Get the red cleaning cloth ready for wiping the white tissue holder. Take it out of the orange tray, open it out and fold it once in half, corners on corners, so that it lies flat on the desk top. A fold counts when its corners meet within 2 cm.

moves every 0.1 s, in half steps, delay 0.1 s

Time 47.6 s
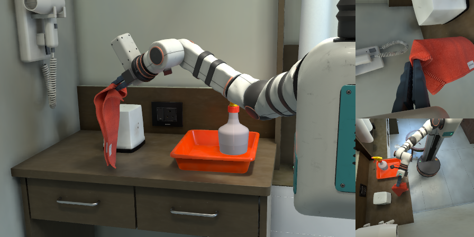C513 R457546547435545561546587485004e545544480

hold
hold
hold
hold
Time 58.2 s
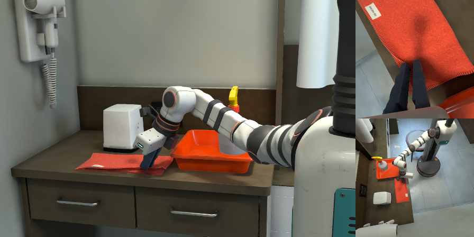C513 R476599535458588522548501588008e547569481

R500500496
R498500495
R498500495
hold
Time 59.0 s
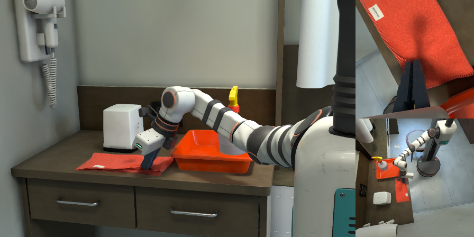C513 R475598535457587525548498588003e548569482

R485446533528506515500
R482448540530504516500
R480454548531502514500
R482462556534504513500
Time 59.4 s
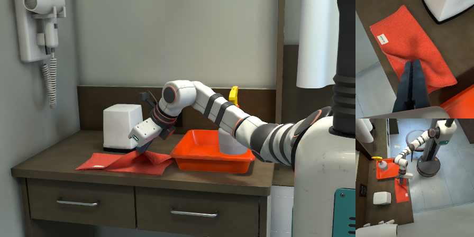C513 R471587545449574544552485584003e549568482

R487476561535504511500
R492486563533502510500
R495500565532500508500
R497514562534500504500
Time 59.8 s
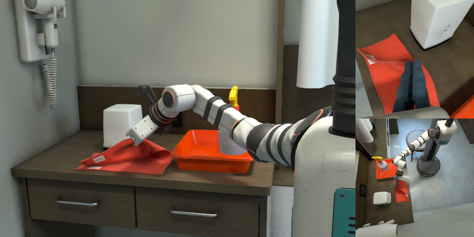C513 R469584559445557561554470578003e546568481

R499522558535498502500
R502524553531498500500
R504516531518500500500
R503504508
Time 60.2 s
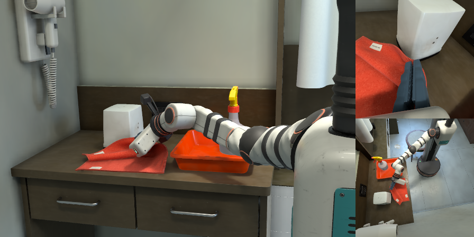C513 R468589570444544570554455571003e542569480

R502498496503500499500
hold
hold
R500486473487502502500
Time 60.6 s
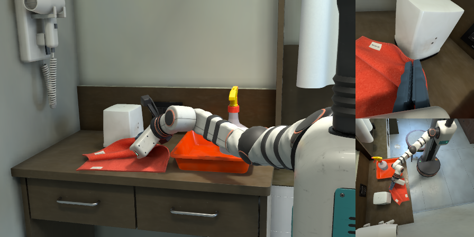C513 R469589570444543571554454571003e542569480

R500474448474502502500
R503472438470502500500
R503478438471502499500
R502492436469500495500
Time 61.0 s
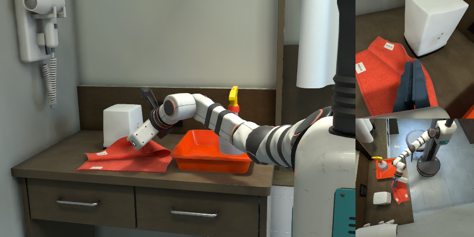C513 R469584558445556562556470577003e548569482

R501502433468498492500
R505514433469496491500
R510522438470496489500
R513530444470496489500
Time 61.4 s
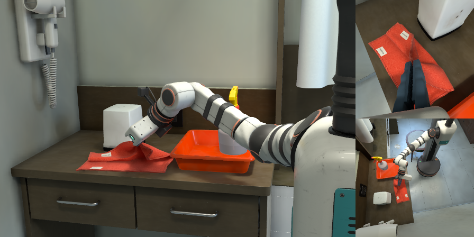C513 R470587545448572546553484584003e549569482

R517534450472496490500
R519534463473498491500
R520534474476498490500
R518532487479498489500
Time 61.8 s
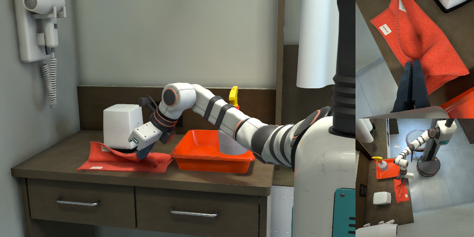C513 R474594537453583530550497587003e550569482

R516528495482498491500
R511516497489498494500
hold
R502498496
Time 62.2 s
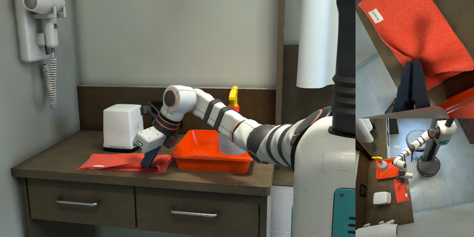C513 R476599536457587522549502587003e547569482

hold
hold
hold
R501482503495500493500
R501464507491500486500
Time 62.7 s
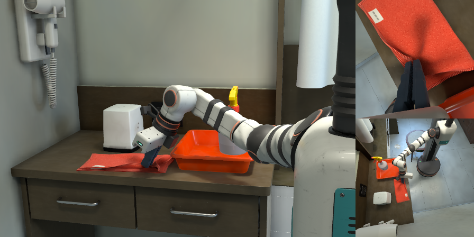C513 R476598536458588522549502587003e545567481

R500456504490500481500
R501458503491500482500
R499474497495500488500
R500490496
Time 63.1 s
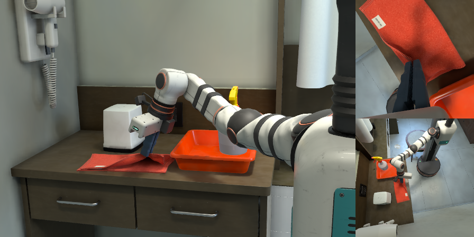C513 R476590538468594515549503587003e534555480

R501496498500500500500
hold
R502498496
hold
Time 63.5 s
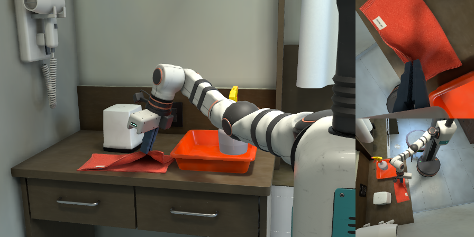C513 R476589538469594515549502587003e534555480

hold
R504514493
R503528490501500503500
R502530492503500506500
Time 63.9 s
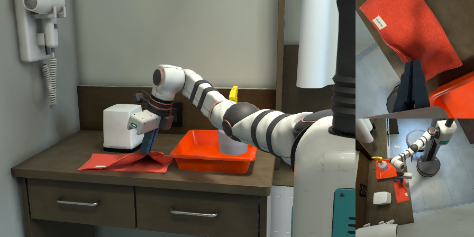C513 R476592537469594515549502587003e535559480

R502526492503500506500
R500524491503500506500
R498520495503500506500
R500510496
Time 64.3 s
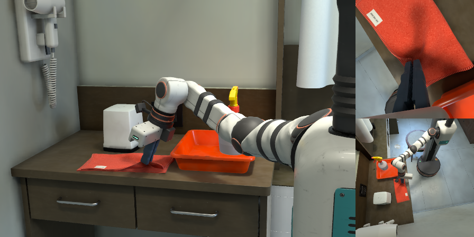C513 R476598536465592518549502587003e540566481

hold
R501498498499500502500
hold
hold
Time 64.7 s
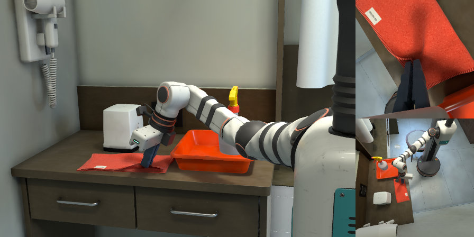C513 R476599536464591518549502587003e541566481

R500496496500500500511
R500494496500500500526
R501490498
R501484498501500503530
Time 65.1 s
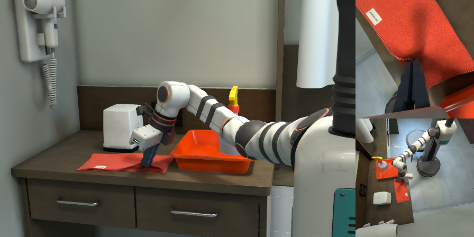C513 R475598536464591518549502587003e541566481

R499466497504504505500
R496446500505508507532
R483428507510514512500
R469420511513520514503
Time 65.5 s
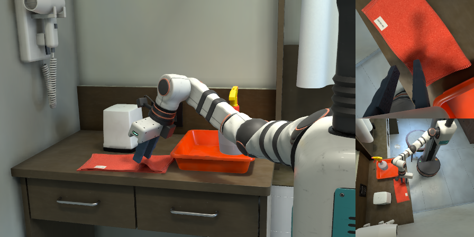C513 R474589537461589523553502585037e540564481

R457416514515524515500
R454420515515524515500
R471448508511516510500
R490480502
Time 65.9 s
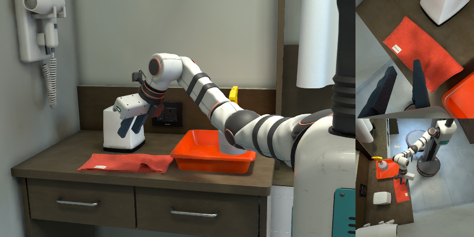C513 R465572540457582538567500575040e533558479

hold
hold
hold
hold
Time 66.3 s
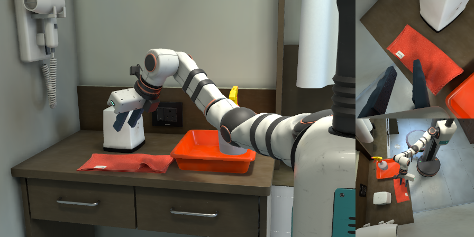C513 R465571540457581540567500574040e533558479

R506536501497488496492
R511572506493478492485
R512584506492476489500
R512580504494476490487
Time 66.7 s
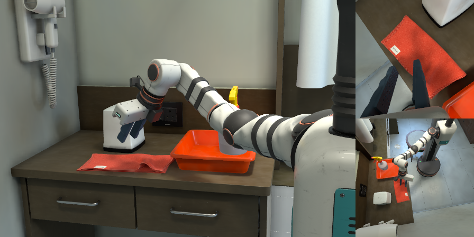C513 R467584542457585531557500582025e534560480

R516562499495482493500
R521544495497488494500
R522532491497494494500
R522524491497496496500
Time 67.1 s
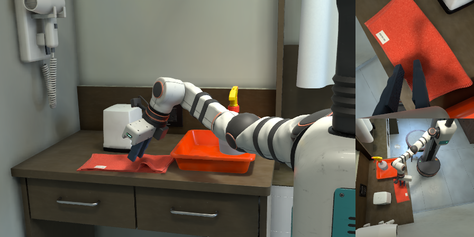C513 R470596542459588523548500588024e536562480

R522516491
R521508490
R520502492500502500500
R521502490500504500500
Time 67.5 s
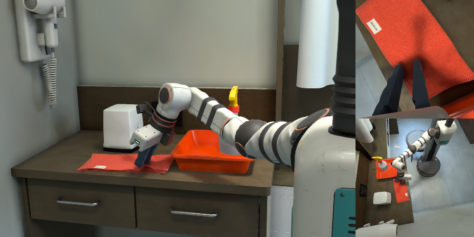C513 R475598540459588523548499588024e542566481

R522500491500504500500
R520500492498504499500
R513500493
hold
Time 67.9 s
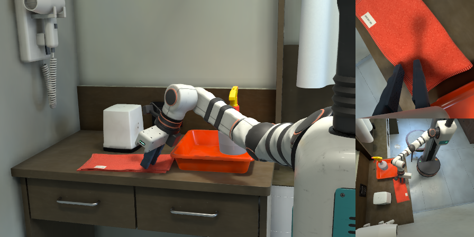C513 R478599539460588524550500586024e547568482

hold
hold
R500476500502502501503
R497454501503504504507
R485442503503508506500
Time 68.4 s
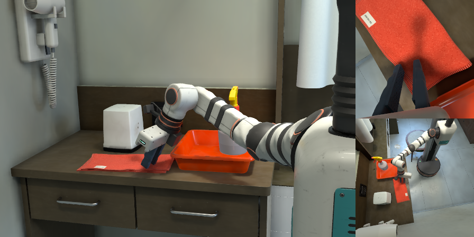C513 R478595539459588524551500586024e546566482

R472440506505512507505
R459436510507518508500
R449432512509522509505
R444432512510522512500
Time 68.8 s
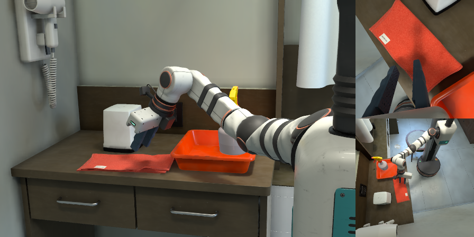C513 R471582542458585532560500580039e537560480

R448434509510522512500
R469458504508514506500
R491484500
R500496500
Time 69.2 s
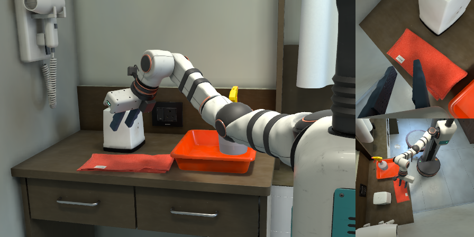C513 R462571543458580542570500571040e530555478

hold
hold
hold
hold
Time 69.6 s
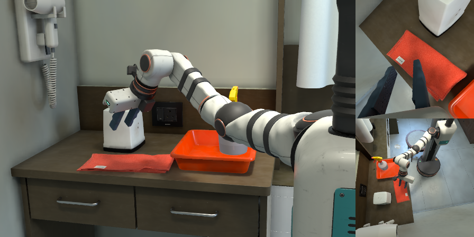C513 R462571544457580542570499572040e530555478

hold
hold
hold
hold
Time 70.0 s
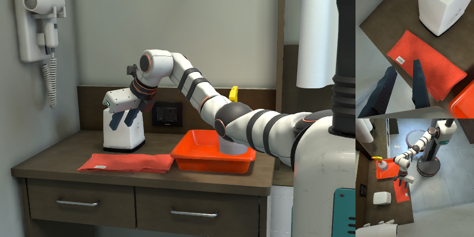C513 R462571544457580542570499572040e530555478

hold
hold
hold
hold
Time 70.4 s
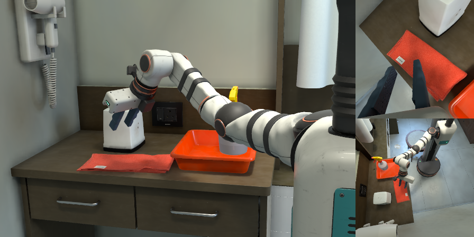C513 R462571544457580542570499572040e530555478

done
